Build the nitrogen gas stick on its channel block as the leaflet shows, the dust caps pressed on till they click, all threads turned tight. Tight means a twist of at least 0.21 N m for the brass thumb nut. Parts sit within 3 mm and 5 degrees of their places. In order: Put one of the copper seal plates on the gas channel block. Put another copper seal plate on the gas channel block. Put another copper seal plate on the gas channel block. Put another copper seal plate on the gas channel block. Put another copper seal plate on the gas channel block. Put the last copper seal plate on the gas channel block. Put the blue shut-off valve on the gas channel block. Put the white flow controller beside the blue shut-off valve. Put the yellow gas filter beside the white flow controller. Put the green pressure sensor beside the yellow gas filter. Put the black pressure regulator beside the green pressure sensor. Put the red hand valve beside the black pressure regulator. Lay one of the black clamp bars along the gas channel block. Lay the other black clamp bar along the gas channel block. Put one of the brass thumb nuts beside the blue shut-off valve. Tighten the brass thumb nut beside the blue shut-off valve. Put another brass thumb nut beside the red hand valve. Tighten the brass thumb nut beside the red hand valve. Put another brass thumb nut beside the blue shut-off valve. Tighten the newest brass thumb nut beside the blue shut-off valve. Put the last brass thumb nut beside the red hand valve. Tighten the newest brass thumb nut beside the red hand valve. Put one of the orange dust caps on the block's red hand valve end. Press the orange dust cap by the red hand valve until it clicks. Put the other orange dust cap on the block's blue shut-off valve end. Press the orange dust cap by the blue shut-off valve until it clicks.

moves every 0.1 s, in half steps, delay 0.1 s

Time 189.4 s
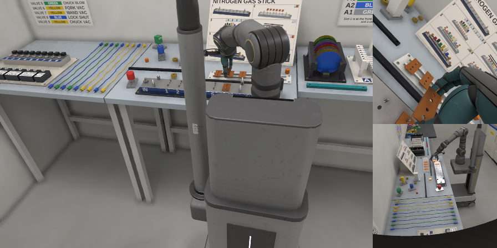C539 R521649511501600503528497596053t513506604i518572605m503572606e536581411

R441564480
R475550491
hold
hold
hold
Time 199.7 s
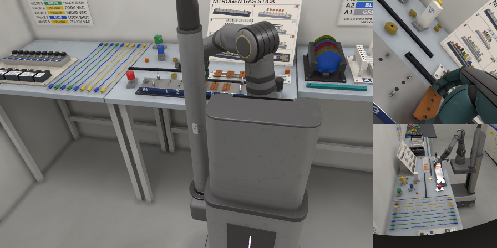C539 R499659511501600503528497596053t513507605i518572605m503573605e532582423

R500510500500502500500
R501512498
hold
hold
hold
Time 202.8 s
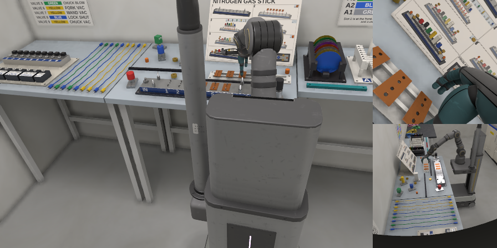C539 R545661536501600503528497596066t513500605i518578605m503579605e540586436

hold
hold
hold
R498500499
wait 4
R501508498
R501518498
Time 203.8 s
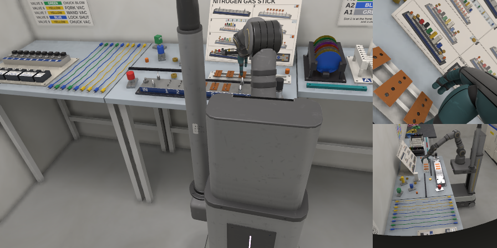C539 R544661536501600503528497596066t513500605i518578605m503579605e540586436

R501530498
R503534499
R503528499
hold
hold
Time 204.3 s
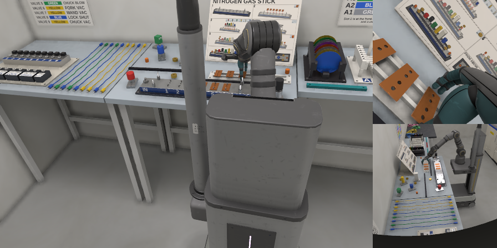C539 R544667535501600503528497596066t513500605i518578605m503579605e540586437

R500500500
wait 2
Rt500505500i500494500m500495500
hold
Rt500505500i500494500m500495500
Rt500505500i500495500m500495500
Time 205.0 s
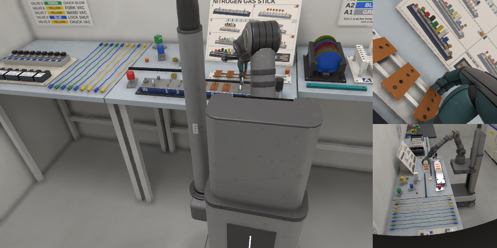C539 R544667535501600503528497596057t513504605i518573605m503574605e539586438

Rt500505500i500494500m500495500
Rt500499500i499500500m500495500
Rt500502500i499499500m500499500
Rt500505500i500498500m500501500
R497484498t500506500i500497500m500501500
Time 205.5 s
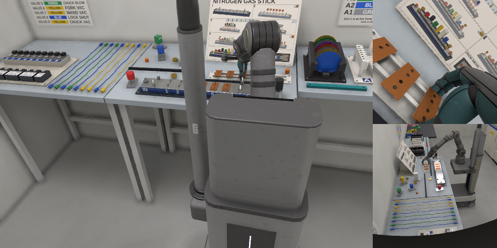C539 R544667535501600503528497596054t513505604i517571605m503571605e539586438

R486456496m500499500
R455436485
R413438469
R374454455
R352468448
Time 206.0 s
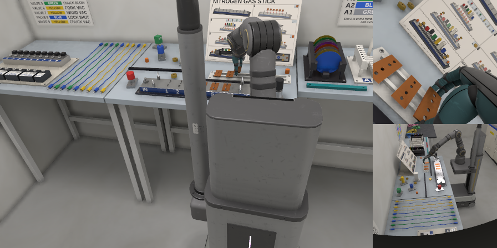C539 R535658532501600503528497596053t513506604i518571605m503572605e538585433

R346476446
R345480445
R345484445
R345488445
R366506452
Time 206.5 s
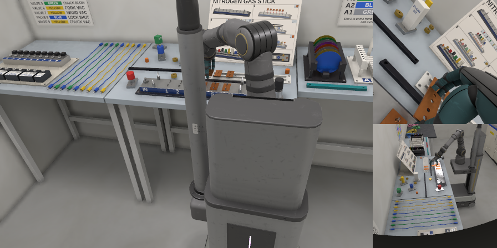C539 R503653521501600503528497596053t513506604i518571605m503572605e533583427

R402530464
R444542480
R475532491
hold
hold
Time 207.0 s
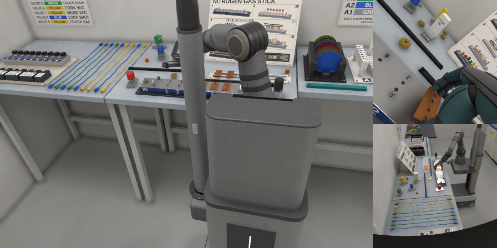C539 R487659515501600503528497596053t513506604i518571605m503572605e528584431

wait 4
R504500501
hold
hold
hold
R502498501
hold
hold
R502500501
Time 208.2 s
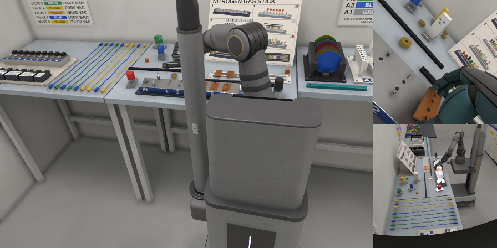C539 R487659515501600503528497596053t513506604i518571605m503572605e528585431

R501502503500502500500
R501504503
R499506502
R502506501
R503508499
R503506499
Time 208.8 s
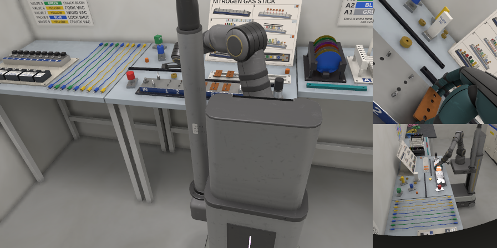C539 R487660515501600503529497596053t513506604i518571605m503572605e527585432

hold
R502498501
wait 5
R503500499t501503500
Rt500501500i500499500m500499500
Rt500499500i500501500m500501500
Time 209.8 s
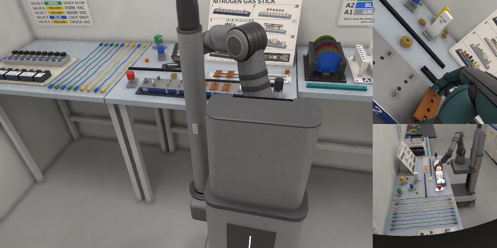C539 R487660515501600503529497596053t513506604i518571605m503572605e527585432

Rt500499500i500502500m500502500
Rt500498500i500502500m500503500
Rt500497500i500503500m500503500
Rt500494500i500506500m500505500
Rt500494500
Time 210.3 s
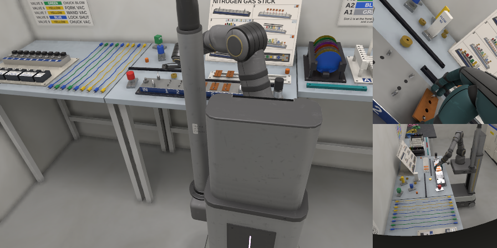C539 R487660515501600503529497596058t513504604i518574605m503574605e527585432

Rt500496500
Rt500499500
R503494502t500501500
R513470506
R529446514
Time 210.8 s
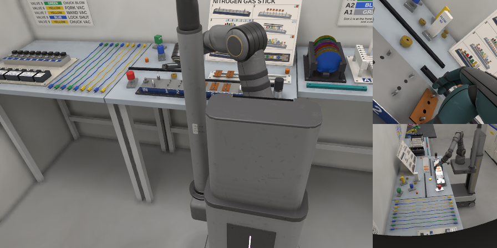C539 R487660515501600503529497596067t513499604i518579605m503578605e527585432

R568450535t500501500
R607472556
R638500575
R649514580
R650520581
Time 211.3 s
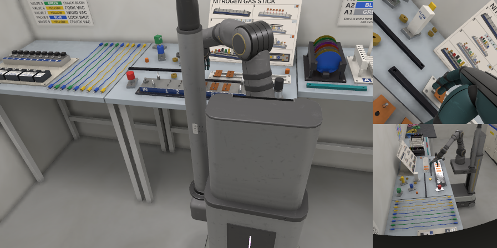C539 R504654525501600502529497596066t513500604i518579605m503578605e531584430

R645522577
R623528565
R593534548
R556528528
hold
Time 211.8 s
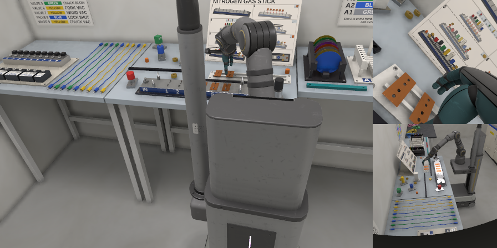C539 R529660539501600502529498596066t513500604i518579605m503578605e536586438

hold
hold
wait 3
R498498499
hold
hold
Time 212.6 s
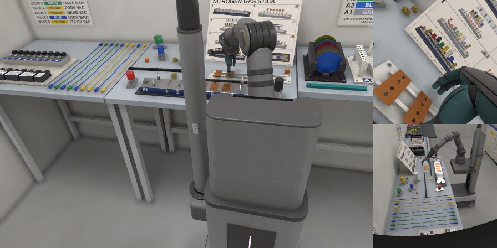C539 R531661539501600503529497596066t513500604i518579605m503578605e537587440

R500500500
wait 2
R502508501499498502500
R503518499
R503530499
R501536498
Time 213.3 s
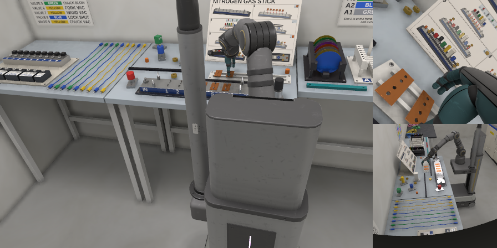C539 R531663539501600502528498596066t513500604i518579605m503578605e537587440

R500528500
hold
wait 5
R503498499
R504498501
hold
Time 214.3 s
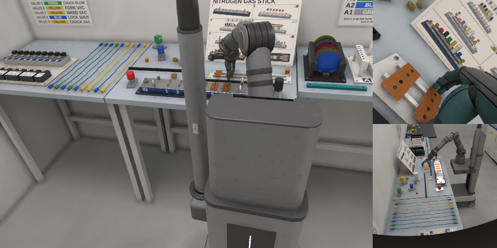C539 R531667539501600502528498596066t513500604i518579605m503578605e536588442

hold
hold
Rt500503500i500497500m500497500
Rt500505500i500495500m500495500
R500500500t500505500i500495500
Rt500505500i500495500m500495500
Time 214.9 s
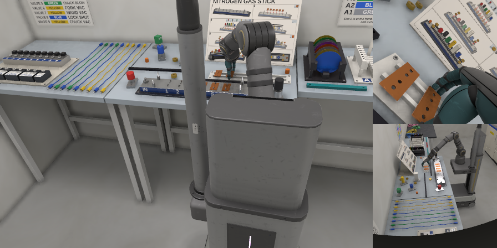C539 R531667539501600502528498596059t513503604i518575605m503575605e536588442

Rt500505500i500495500m500495500
Rt500505500i500495500m500495500
Rt500502500i500499500m500500499
Rt500504500i500499500
R500494500
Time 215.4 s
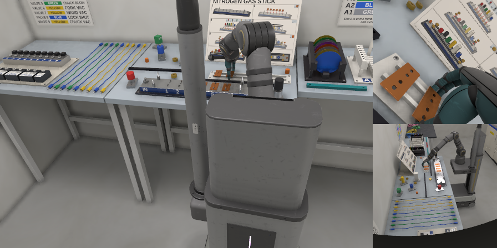C539 R531667539501600502528498596054t513505604i518572605m503572605e536588442

R492470497t500505500i500497500m500498500
R475444491t500504500
R437436475
R395444459
R363460450
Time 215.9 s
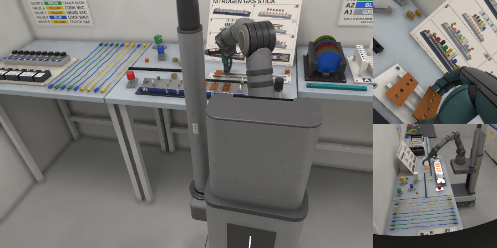C539 R525659537500600502528498596053t513506604i518572605m503572605e536587439

R352472445
R348478443
R348482443
R348484443
R355494447
